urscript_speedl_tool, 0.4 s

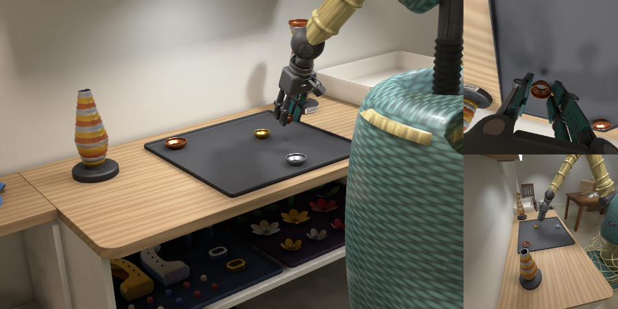R 124 590 1770, -22 92 33, -83 0 -56, 36. Camera 669, -2 37 93, 100 5 0

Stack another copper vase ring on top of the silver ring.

speedl(in_tool([-0.083, 0.206, -0.065, 0.01, 0.00, 0.03]), a=5)
rq_move(179)
